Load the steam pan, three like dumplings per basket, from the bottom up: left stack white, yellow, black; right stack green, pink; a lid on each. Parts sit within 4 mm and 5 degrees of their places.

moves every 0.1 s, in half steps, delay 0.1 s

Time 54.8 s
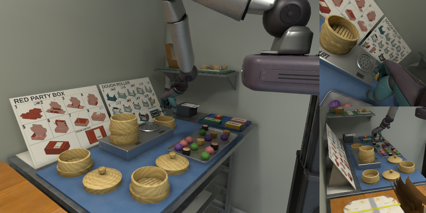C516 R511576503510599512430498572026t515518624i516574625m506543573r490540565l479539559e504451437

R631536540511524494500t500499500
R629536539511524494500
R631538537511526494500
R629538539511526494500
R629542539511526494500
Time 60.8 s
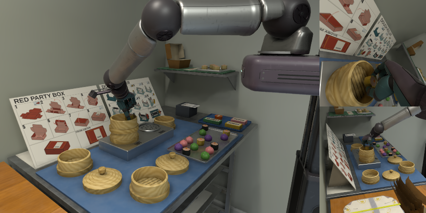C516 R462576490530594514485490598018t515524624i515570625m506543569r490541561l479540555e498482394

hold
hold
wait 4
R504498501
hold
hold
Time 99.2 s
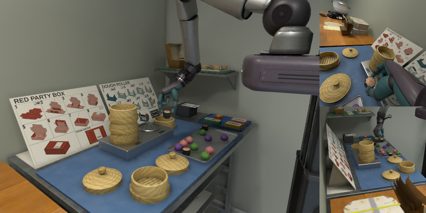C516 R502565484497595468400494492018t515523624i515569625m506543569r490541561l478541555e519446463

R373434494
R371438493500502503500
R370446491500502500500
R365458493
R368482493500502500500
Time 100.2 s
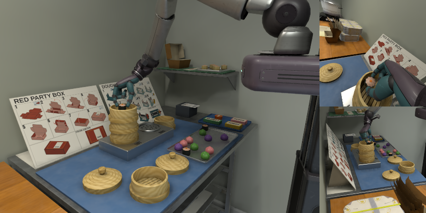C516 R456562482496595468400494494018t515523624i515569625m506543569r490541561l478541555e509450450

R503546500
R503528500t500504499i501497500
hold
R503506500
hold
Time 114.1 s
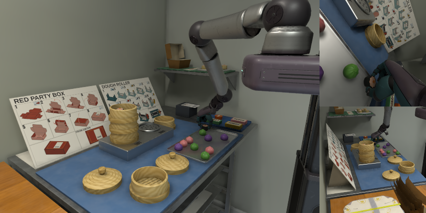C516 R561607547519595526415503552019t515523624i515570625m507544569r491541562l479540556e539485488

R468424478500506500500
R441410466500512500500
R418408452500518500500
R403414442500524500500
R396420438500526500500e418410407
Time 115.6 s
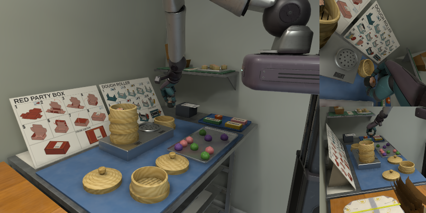C516 R506563515529594516446502584018t515524624i515569625m507544569r490541561l479540555e505441430

R386436434500526500500
R386438434500526500500
R386442434500526500500e496510412
R384450433499528499500e496518427
R384470433499526499500
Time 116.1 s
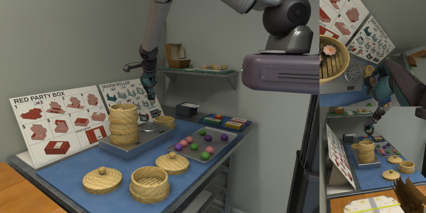C516 R482551501531595510463502593018t515524624i515569625m507544569r490541561l479540555e504442409

R387496436500524500500
R411542448500518500500
R440580464
R471592484
R491584495
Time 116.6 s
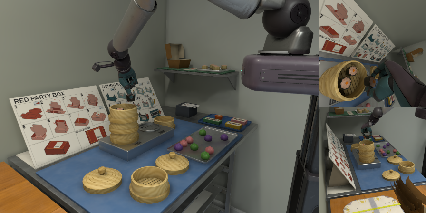C516 R463553490532594506476502597018t515524624i515569625m507544569r490541561l479540555e500453403

R500564500
R503550500
R501530501
hold
hold
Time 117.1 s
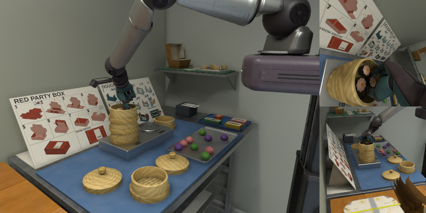C516 R461567490533594506476502597018t515524624i515569625m507544569r490541561l479540555e498463404

R503500500
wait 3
R503498503
R504498504
hold
hold
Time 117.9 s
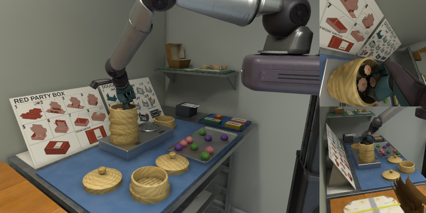C516 R462568490532594506476502597018t515524624i515569625m507544569r490541561l479540555e498464405

hold
Rt499502500i500498500
R504496501t500501500i500499500
Rt500499500i500501500
R504490501t500497500i500503500
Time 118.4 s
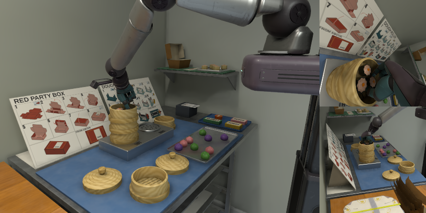C516 R462568490532594506476502597018t515524624i515570625m507544569r490541561l479540555e498464405

R501476501t500495500i500505500
R503456500
R507430487t500497500i500503500m500500503r500500502l500500502
R514414471499496501500t500498500i500502500m500499504r500499503
R526432436497490506500m500499504r500499503
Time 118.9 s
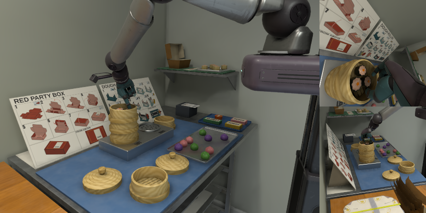C516 R462558488532595506476502597027t515518624i515576625m507544571r490541563l479540557e500456402

R536466405495482509500i500501500r500500502l500500502
R544502382493476510500m500500502r500500502
R546522375492470511500t500499500r500500502l500499501
R546536375493470513500
R546542377493468513500
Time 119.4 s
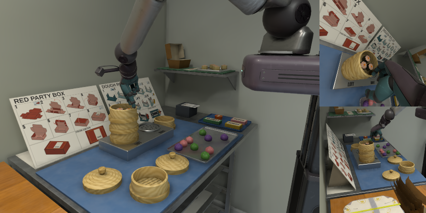C516 R469556469525597506462504592028t515517624i515576625m507543574r490540566l478540559e506445390

R546546377493470513500l501499501
R546546380490470513500
R544548379490470513500
R546548380490468513500
R546550380492468514500
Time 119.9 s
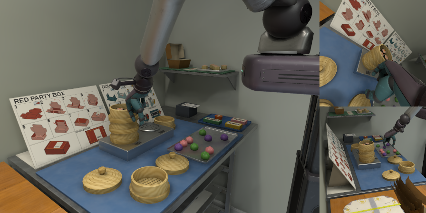C516 R478567441514599505441504580028t515517624i515576625m507543574r490540566l479539560e514443372

R546554380492468514500
R544560385493470513500
R542566390493470513500
R541576400492472511500
R534584413493476510500
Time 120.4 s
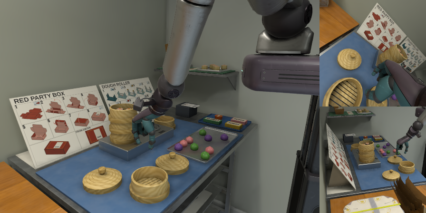C516 R485578419504600503426501567028t515517624i515576625m507543574r490540566l479539560e520450359

R526580439495482509500
R516566463
R510542484
hold
hold
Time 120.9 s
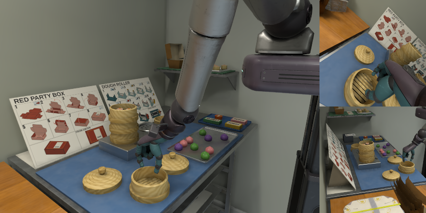C516 R489592409500600501419500559028t515517624i515576625m507543574r490540566l479539560e524465350

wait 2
Rt500498501i500503500
Rt500486501i500517498m499505511r500499505l500500501
Rt500467497i502532494m497527535r499509529l500500515
Rt501456486i505540487m497564537r495545547l497521540
Rt500464482i506533485m499577518r496576535l492563538
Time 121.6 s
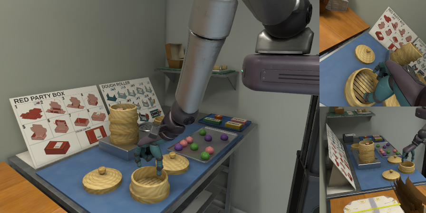C516 R489592409500600500419500559072t515493624i516602622m504558602r488543587l479538571e524466350

Rt499480485i504521488m501554499r499573508l490583505
Rt500492492m501523494l494558486
Rm500509496r502516493l500522485
Rr500509495l500508491
R503508500t500504505i500494505m500497504r500499503l502496504
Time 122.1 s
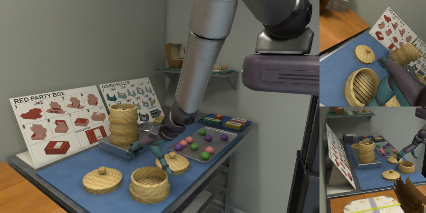C516 R489592409500600500419500559096t515464606i521629607m504627610r488624608l470620589e524466350

R503524500m500496504r500497503l502495505
R501538499t500504504i500494504m500495504r500496504
R501546501t500505503i500495504m500495504r500495504l501495504e501550493
R500546500i500496504m500495504e501552496
R501542501t500503502i500496503m500495504r500495504l500497503e501544496
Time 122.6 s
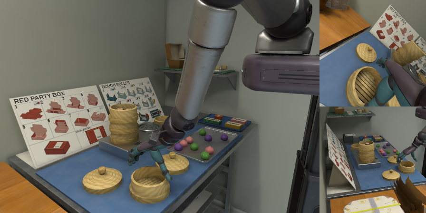C516 R489597409500600500419500559096t515469612i521622613m504623614r488623611l472616593e524471350

R501530501t500502502i500494504m500495504r500495504l500496504e500532497
Rt500502502i500494504m500495504r500495504e501518499
R503506503t500503502i500495503m500495503r500494504l500495503
Rt500505502i500495503m500494503r500493504l500492506
Rt500505502i500499500m500494503r500493503l500495503
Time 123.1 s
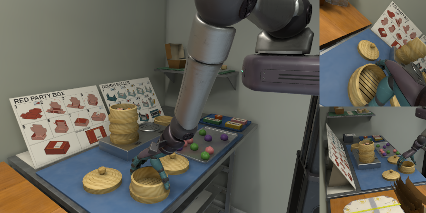C516 R489603409500600500419500559096t515474616i521614619m504615621r488615618l472609599e524477350

Rt500505503m500495503r500494503l500497503
Rt500504503m500501500r500495502
Rt500503501i500498501m500499499r500499501l500501500
Rt500507502i500495503m500496500r500499500
Rt499511503i500492503m500494501r500497501
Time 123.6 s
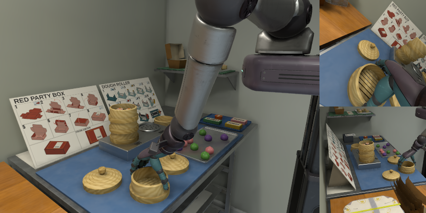C516 R489603409500600500419500559096t516480619i521613619m504612622r488608621l472604603e524477349

Ri500492503
Rt498507502m500494501r500496501
Rm500493501
Rr501495501
hold
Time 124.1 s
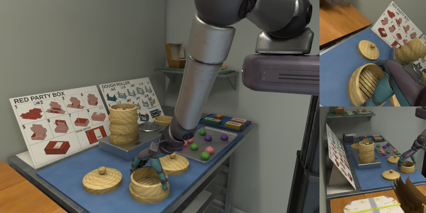C516 R489603409500600500419500559096t516483620i521613620m504612622r487608621l472605602e524477350

R503492500
R501478501t496506501m501493502r501496501
R502454510
R503424525
R508410552e471416542
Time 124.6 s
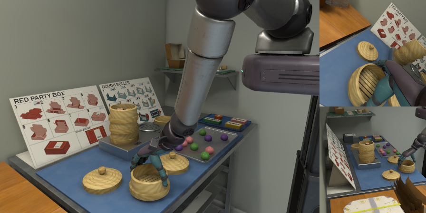C516 R489597410500600500419500559096t515483620i522613620m504612623r488608621l472605602e523471351

R512412586e452418567
R518430614e435442593
R518448634e426464612
R520466644t498505501i499492503r501495501e425486622
R520480647e428500630
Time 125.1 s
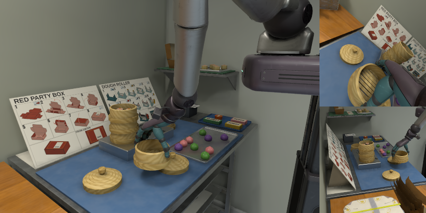C516 R491584429500600500419500559096t515483620i522613620m504612623r488608621l472605602e514460364

R521488648e435510634
R520494647e445516638
R516494648e455514639
R513496648e466516639
R508496650e476514638
